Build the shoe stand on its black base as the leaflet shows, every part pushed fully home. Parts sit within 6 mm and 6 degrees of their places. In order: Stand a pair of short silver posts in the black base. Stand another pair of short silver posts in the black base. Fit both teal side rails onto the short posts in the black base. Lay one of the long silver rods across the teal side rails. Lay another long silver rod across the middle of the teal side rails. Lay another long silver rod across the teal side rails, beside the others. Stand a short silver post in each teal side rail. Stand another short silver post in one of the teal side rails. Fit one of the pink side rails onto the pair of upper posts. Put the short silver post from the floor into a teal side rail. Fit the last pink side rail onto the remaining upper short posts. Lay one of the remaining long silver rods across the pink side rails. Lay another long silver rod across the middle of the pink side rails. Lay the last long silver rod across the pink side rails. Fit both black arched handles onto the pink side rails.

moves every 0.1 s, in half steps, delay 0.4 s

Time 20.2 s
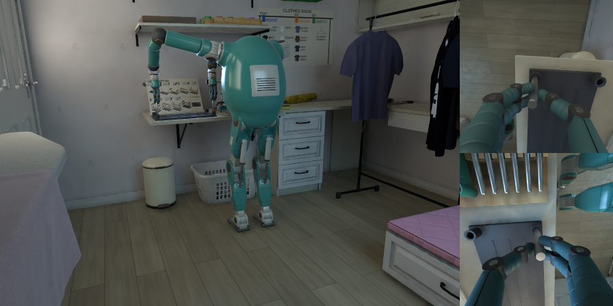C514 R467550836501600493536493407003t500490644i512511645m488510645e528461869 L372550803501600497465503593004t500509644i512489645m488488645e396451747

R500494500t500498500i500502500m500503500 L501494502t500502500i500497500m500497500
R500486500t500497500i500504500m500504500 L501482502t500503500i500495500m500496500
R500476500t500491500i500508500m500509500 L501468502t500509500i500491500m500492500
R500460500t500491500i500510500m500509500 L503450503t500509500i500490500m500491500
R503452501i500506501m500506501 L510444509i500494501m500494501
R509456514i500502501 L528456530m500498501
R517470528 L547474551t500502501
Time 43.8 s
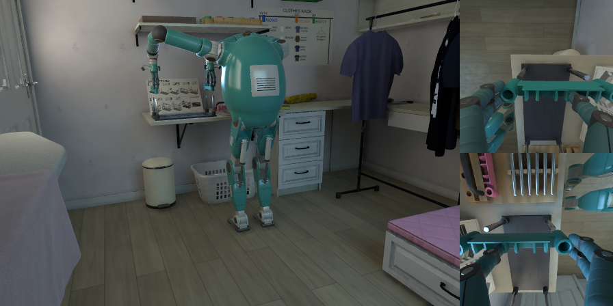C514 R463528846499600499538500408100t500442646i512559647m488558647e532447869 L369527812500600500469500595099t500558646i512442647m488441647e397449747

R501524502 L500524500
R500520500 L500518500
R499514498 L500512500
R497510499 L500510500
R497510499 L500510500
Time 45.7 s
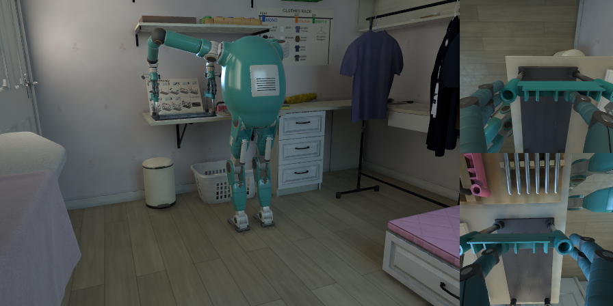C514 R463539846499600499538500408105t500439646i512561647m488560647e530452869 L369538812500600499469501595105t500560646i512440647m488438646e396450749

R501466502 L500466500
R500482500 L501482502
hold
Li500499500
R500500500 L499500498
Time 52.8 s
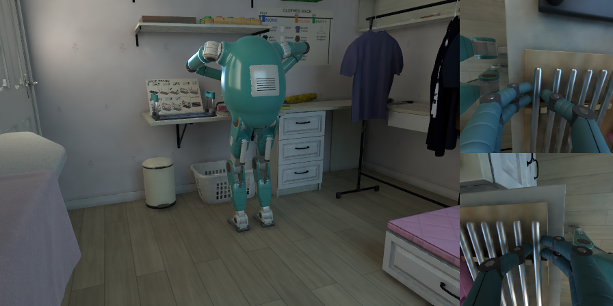C514 R575574871495599513535514407014t500485645i512515646m488515646e632464874 L499573844495599513465486593015t500516645i512484647m488484647e431491838

Rt500506500i500495500m500495500 Li500505500m500506500
Rt500501500m500499500 Lt500499500i500501500m500506500
Rt500511495i500493497m500492497 Lt500490496i500508497m500508497
Rt500520489i500485493m500485493 Lt500480490i500515493m500515493
Rt500527484i500479490m500479490 Lt500472484i500521490m500520489
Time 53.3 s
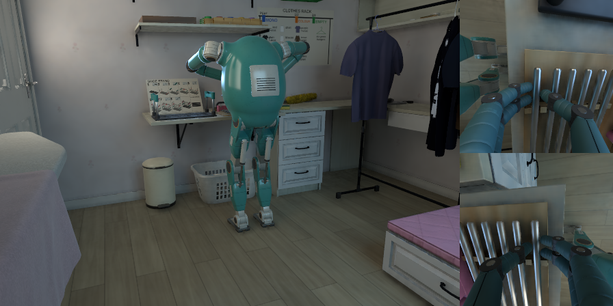C514 R575573871495599513535514407009t500486646i512513647m488513647e632464874 L499573844495599513465486593010t500514646i512487647m488487647e431491838

Ri500480490
Rt500525486i500479490m500479490 Li500521490m500521489
hold
hold
Rt500513494i500489496m500489496
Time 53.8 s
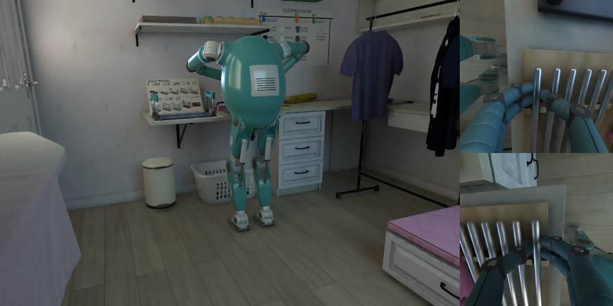C514 R575574871495599513535514407006t500489645i512512646m488512646e632464874 L499573844495599513465486593006t500512645i512489646m488489647e431491838

Rt500501500i500500501m500500501
Rt500499500i500502500m500502500
Rt500498500i500503500m500503500
Rt500498499
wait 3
Rt500499500
Rt500499501i500501500m500501500
R500502500t500499501
R500504500t500499501
R500504500t500499500
hold
hold
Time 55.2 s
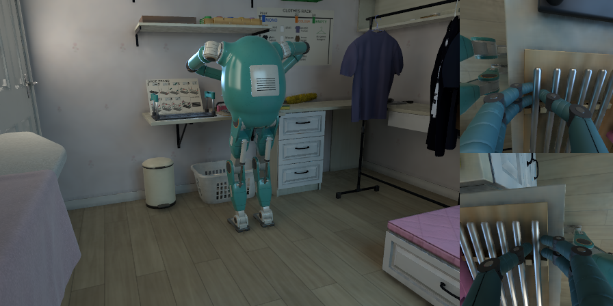C514 R575574871495599513535514407014t500484645i512515647m488515647e632464874 L499573844495599513465486593006t500511645i512489646m488489646e431491838

hold
Rt500500501i500497500m500497500
Rt500504501i500494500m500494500
hold
Rt500506500i500494500m500494500
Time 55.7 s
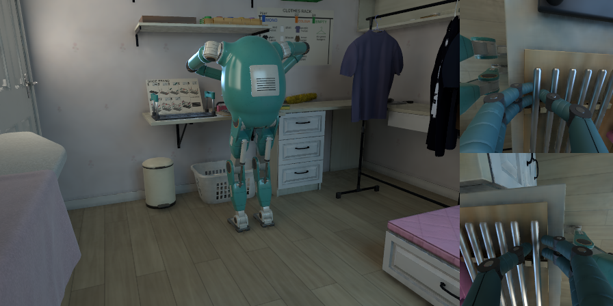C514 R575574871495599513535514407015t500484645i512516647m488516647e632465874 L499573844495599513465486593006t500511645i512489646m488489646e431491838

Rt500503499i500497499m500497499
Rt500513493i500490495m500490495
Rt500523487i500482491m500482491
Rt500527484i500479489m500479489
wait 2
R500486500 L500484500
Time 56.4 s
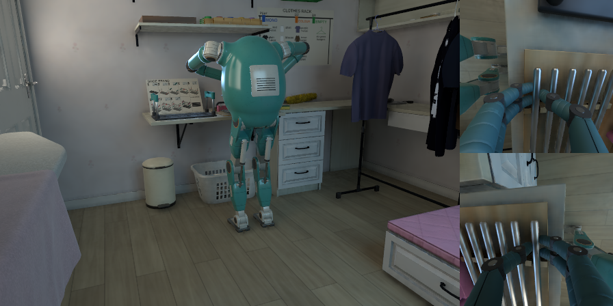C514 R575574871495599513535514407006t500487646i512511647m488511647e632465874 L499573844495599513465486593006t500511645i512489646m488489646e431491838

R500468504 L499466503
R494448517e506460487 L494450517
R487436533e503452486 L487438533
R480428550e501448487 L480428550
R478422561500502500500e499450485 L476422562
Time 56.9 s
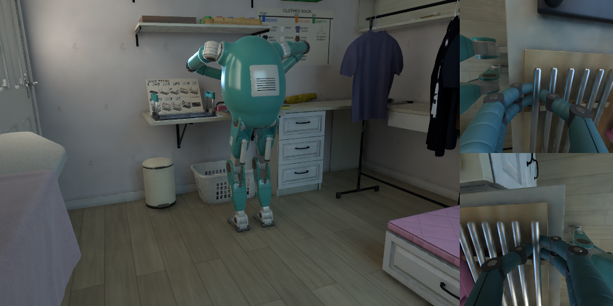C514 R575571871495599513535514407005t500488645i512510646m488510646e633462873 L499570844495599513465486593006t500511645i512489646m488489646e431489838

R475422565e497456491 L474424567
R470420569e492460495 L471420571
R462428563500500500500e479468506 L464430564
R450424561 L451424563
R433438544 L433438544
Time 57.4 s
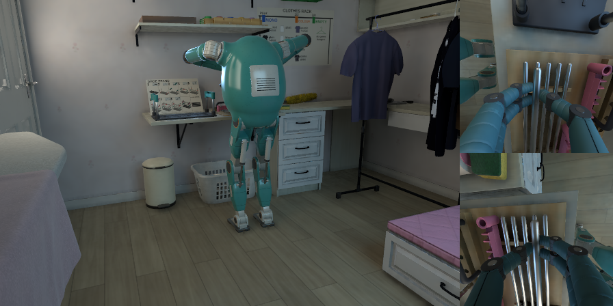C514 R570551885495599513535514407005t500488645i512510646m488510646e633449869 L494550858495599514465485593006t500511645i512489646m488489646e426473837

R417446529 L417448529
R404456512 L405458514
R397468500501500502500e415480536 L399468499
R395480488e407480532 L399478486501500502500
R396486479e403486527 L398486478
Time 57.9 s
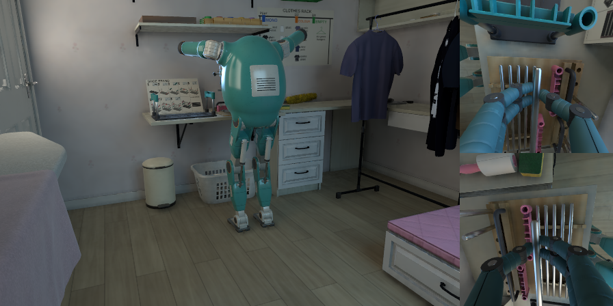C514 R555534899496599513535514407005t500488645i512510646m488510646e622441874 L478533872495599513465486593006t500511645i512489646m488489646e417461829

R396490472e403488521 L398490472
R396496468 L400496467
R398498465 L399498465t500475486m500522489
R399498463 L399500463
R398500461 L401500462e477486415
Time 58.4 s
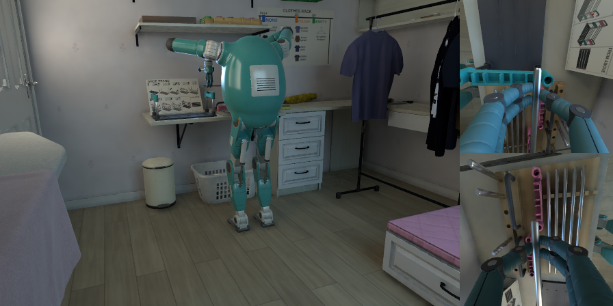C514 R527528895496599513535514407005t500488645i512510646m488510646e597437882 L451527868495599513465486593005t500511645i512489646m488489646e401457808

R399500463499500503500 L403500461
R399500463 L403500461
R400500460 L402500460
R400500460e403510474 L402500460
R400500460e405512467 L402500460501500502500
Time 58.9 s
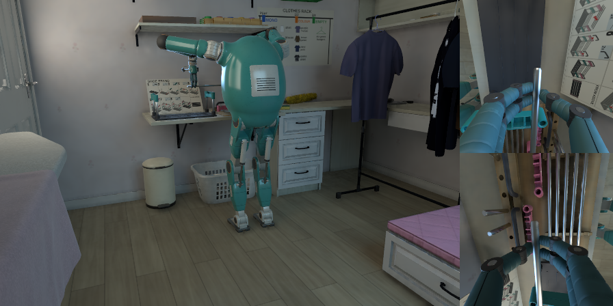C514 R500528885495599513535514407005t500488645i512510646m488510646e570438883 L423526858495599513465486593005t500511645i512489646m488489646e394455784

R402500460 L402500460
R402498460 L402498460
R403502461 L402504460
R403506461 L404506459
R415514466 L414512464
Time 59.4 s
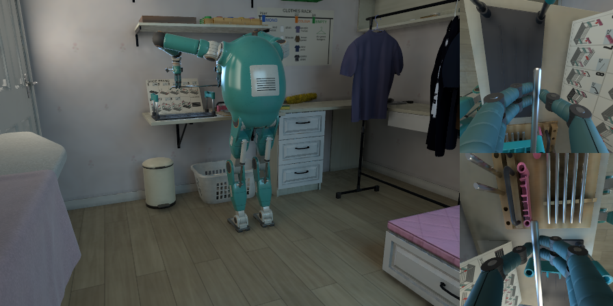C514 R472528874495599513535514407005t500488645i512510646m488510646e545442876 L396526847495599514465485593005t500511645i512489646m488489646e393453766

R433520474 L432520472
R460522485 L460524483
R485520495 L485520493
R498512501 L497512499
R501504502 L500504500499500503500
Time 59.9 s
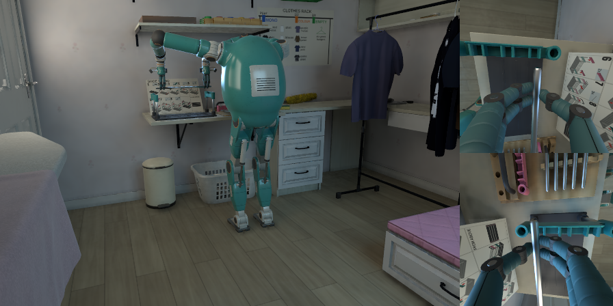C514 R449531864495599513535514407005t500488645i512510646m488510646e524452863 L373529837496599514465486593005t500511645i512489646m488489646e393453759

hold
hold
hold
Rt500525486m500479489
hold
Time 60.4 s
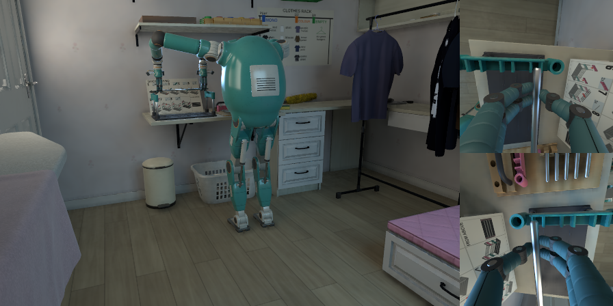C514 R446534864495599513535514407005t500488645i512510646m488510646e522455861 L371532836495599513465486593005t500511645i512489646m488489646e393453759

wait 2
R502504499 L498506501
R503508497 L499512503
R501516497499500503500 L499512503499500503500
R502520499498500505500 L500508500498500505500
R503520501498500505500 L502506499498500505500
R500516500498500505500 L500504500
R497510499 L497502499499500503500
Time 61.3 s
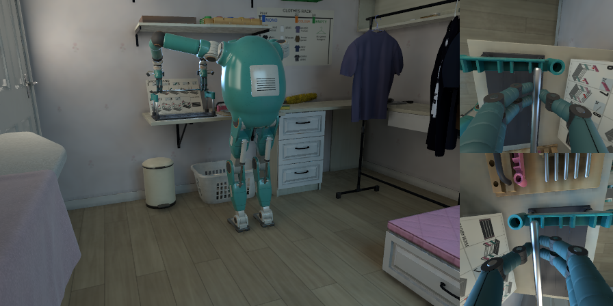C514 R447536863494599513535514407005t500488645i512510646m488510646e522455862 L371534836494599513465486593005t500511645i512489646m488489646e393454760

R496504500500500500500 L495504498
R497502499501500497500 L495510498501500497500
R497502499502500495500 L497516497502500495500
R500504500502500495500 L497518499502500495500
R500506500502500495500 L498518501
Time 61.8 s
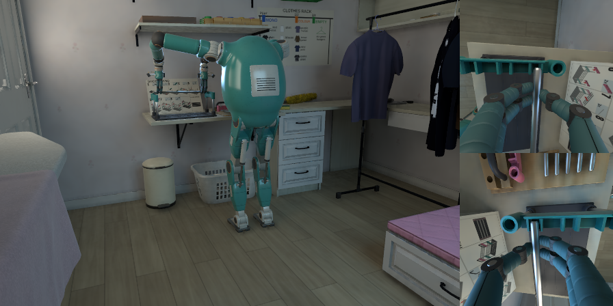C514 R446539863491599512535514407005t500488645i512510646m488510646e523457863 L370535836491599512466486593005t500511645i512489646m488489646e393454760

R500510500 L500516500501500497500
R500514500 L500520500
R500512500
hold
Lt500476487
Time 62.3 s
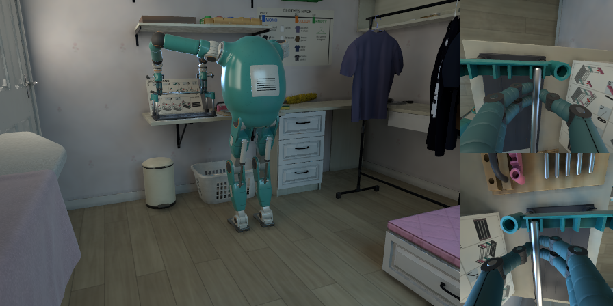C514 R446540863495599514535515408004t500488645i512510646m488510646e520459860 L370538836494599514465485593005t500511645i512489646m488489646e393455761

hold
Rt500519490i500485493m500484492 Lt500481491i500516493m500517492
R500502500t500507497i500495498m500494498 L499504498t500493498i500506498m500506498
R500498500t500499500i500501500m500501500 L499502498t500501500i500499500m500499500
R501496502t500498500i500502500m500502500 L500498500t500502500i500498500m500498500
R501492502t500497500i500503500m500503500 L500494500t500503499i500497500m500497500
R500482500t500497500i500504500m500504500 L500480500t500503499i500496500m500496500
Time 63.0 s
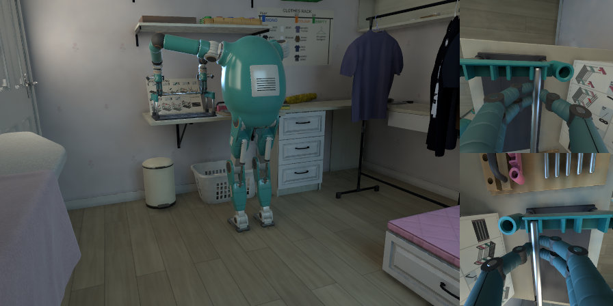C514 R446541863495599513535514408005t500488645i512510646m488510646e520459861 L370540836495599514465485593006t500512645i512489646m488489646e392456761

R502472499500500500500t500495500i500507500m500506500 L503466501t500506500i500494500m500494500
R511460502m500506500 L518452504t500504500
R527454503i500504500m500504500 L536444506i500497500m500497500
R551464505i500501500 L565450508t500501500
R573480507 L591462509499502498500
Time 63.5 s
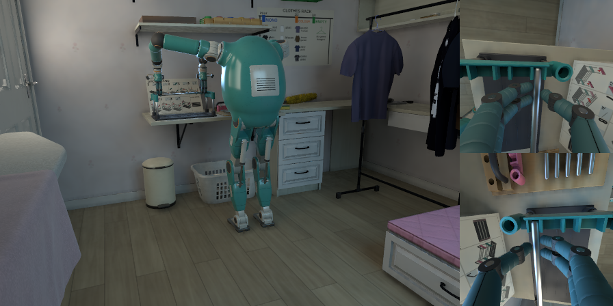C514 R446538863495599514535514408014t500484645i512515646m488515647e521457861 L370537836495599514465485593014t500516645i512485646m488485647e393455760

R587498510 L605476512
R594510512 L609488513
R598520511e539486526 L612496514e499494520
R597526509e568478533 L611502512
R598528511e570484534 L609504513
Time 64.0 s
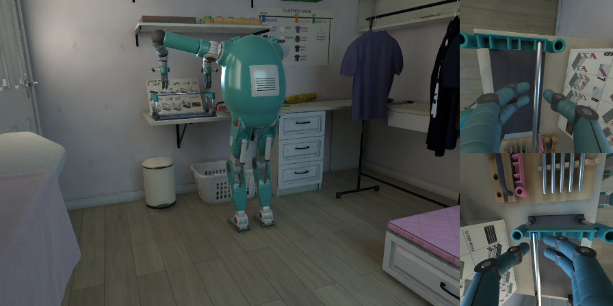C514 R459530864495599514535515408022t500480645i512519646m488519647e534445870 L386524838495599514466485593021t500520645i512481646m488481647e394451757

R598536511e568496534 L611510512
R592526513e567492524 L612502514
R593530510e567496520 L611504512e499504573
R595532509e567500520 L611506512e505506583
R596532511e568502517 L611506512499500498500e511508594
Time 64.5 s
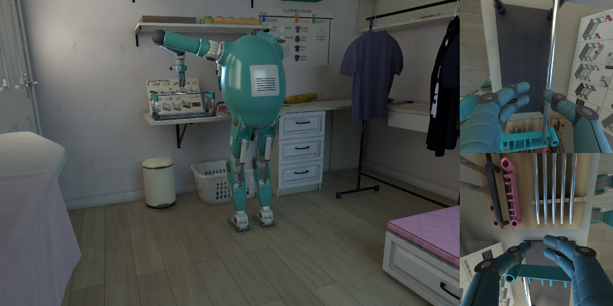C514 R486536867495599513535514407022t500480645i512519646m488519647e553440879 L416524841495599513466486593021t500520645i512481646m488481647e393452766

R596536511e570508517 L611510512
R594532512e573508512 L611506512
R596532511499500498500 L611512512499498498500
R596530511 L609516513
R596532511e582516502 L609528511499500498500
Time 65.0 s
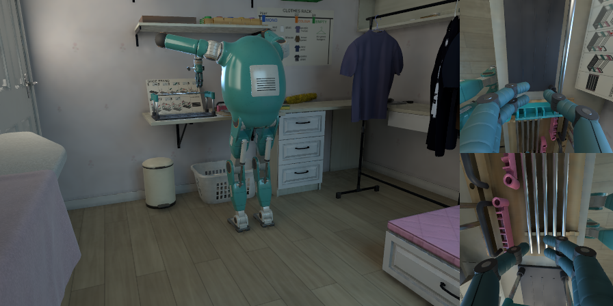C514 R512544870495599513535514407022t500480645i512519646m488519647e572440885 L446526844495599513466486593021t500520645i512481646m488481647e395454791

R596532511e581514495 L604538510
R598532511e588520491 L595552508499500498500
R598532511e604534483 L586566507
R598532511e614544473 L570582506
R596530511501500497500e612540463 L555590505
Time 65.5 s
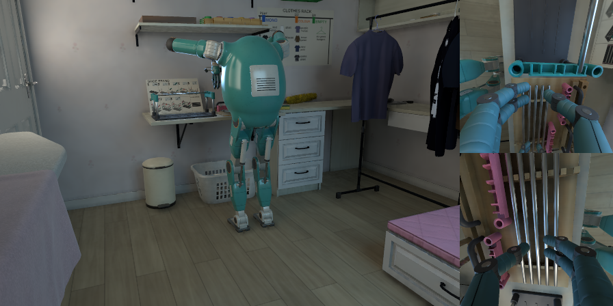C514 R538552874495599513535514407022t500480645i512519646m488519647e595444886 L476531847495599513466486593021t500520645i512481646m488481647e410461822

R586530509e598538459 L535594502
R574522509e578524458 L518584502
R551516507e552514468 L508562499
R529510504e531508480 L502536499
R513504501 L500516500
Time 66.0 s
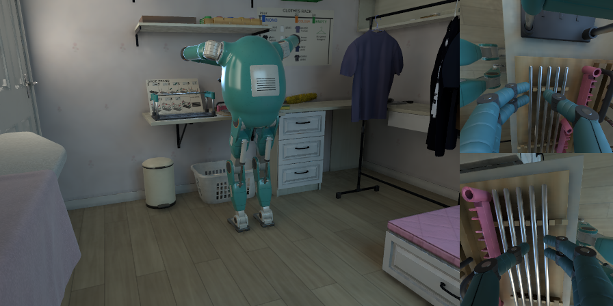C514 R563561876495599512535513407022t500480645i512519646m488519647e624454877 L495551849495599513466486593022t500520645i512481646m488481647e426478837

hold
hold
hold
hold
hold
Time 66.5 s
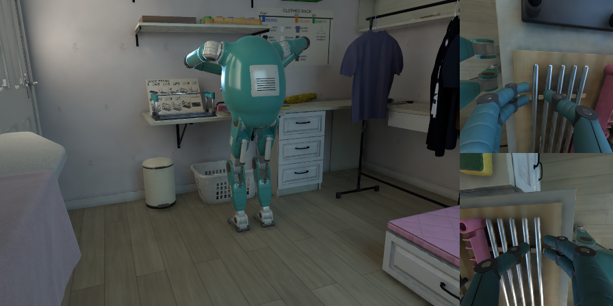C514 R573564877495599513535514407022t500480645i512519646m488519647e632456872 L497563849496599513466486593022t500520645i512481646m488481647e428484837

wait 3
R499522503500498500500t500502500i500498500m500498500 L499522503t500499500i500501500m500501500
R500542504t500509497i500493498m500493498 L498542505t500492497i500507498m500507498
R499544503500498500500t500503499i500498499m500497499 L499544503t500499500i500502500m500502500
R501532502t500510496i500492497m500492497 L501532502501500502500t500491497i500507498m500507498
R500522500t500499501i500500501m500500501 L500522500t500502502i500499501m500499501e508508504
R500516500t500505499i500496499m500496499 L500516500500500500500t500497499i500503499m500503499
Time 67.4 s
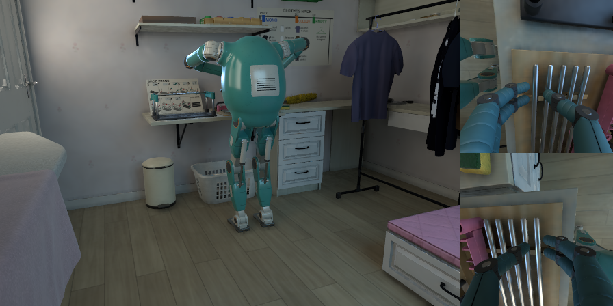C514 R573569878495599512536513408017t500483645i512517646m488518646e630459874 L497568850496599513466486593018t500518645i512483646m488483646e428488837

Rt500501500i500499500m500499500 Lt500504502i500497501m500497501
Li500498501m500498501
Rt500501500i500499500m500499500
Rt500500501i500500501m500500501 L500500500
Rt500502500i500499500m500499500 Lt500497500i500504500m500504500
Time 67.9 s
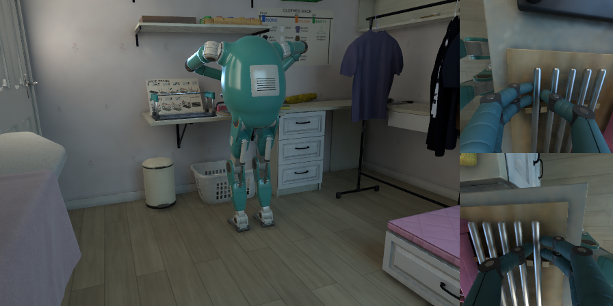C514 R573574878495599513536514408009t500487643i512513645m488513645e629463876 L497573850495599513466486593011t500514644i512486646m488486646e430491837

Rt500509497i500493498m500494498 Lt500496500i500505500m500505500
Rt500510496m500493497 Li500505500m500505500
Rt500511495i500491497m500491497 Lt500501500i500505500m500505500
Rt500511495i500491497m500491497 Lt500495498i500504498m500504498
Rt500512495i500490497m500490497 Lt500484493i500511495m500511495
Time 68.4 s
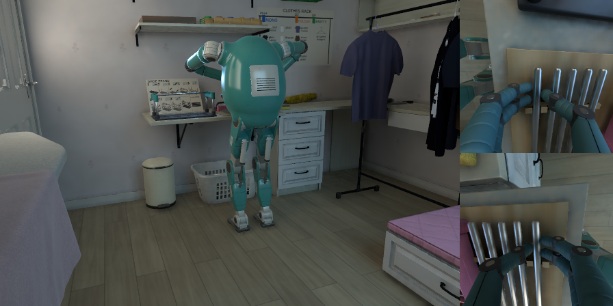C514 R573574878495599513536514408009t500488644i512513646m488513646e629463876 L497573850495599513466486593011t500515645i512487647m488487647e429491837

Rt500512494i500489496 Lt500474486i500517491m500517491
Rt500514494m500489496 Lt500474486i500519491m500519491
Rt500515493i500488495 Li500520490m500520490
R500502500i500487495m500488495
Rt500516492m500487495
hold
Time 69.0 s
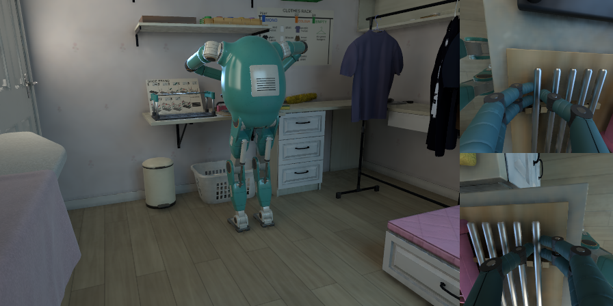C514 R573574878495599513536514408006t500489644i512512646m488512646e629463876 L497573850495599513466486593006t500512644i512489646m488489646e429491837

Rt500517491i500486494m500486494
R500498500t500518491i500485494 L500498500
R500484500t500519490m500485494 L500484500
R499466503i500484493m500484493 L499464503
R495440510t500520489i500483493e511456483 L496440512
R491420521e513440478 L491422522
R487408533t500522488i500482492m500482492e514442474 L487410535
R483406540e512448474 L484406542
R475406541t500523487i500481491e506458481 L477406543
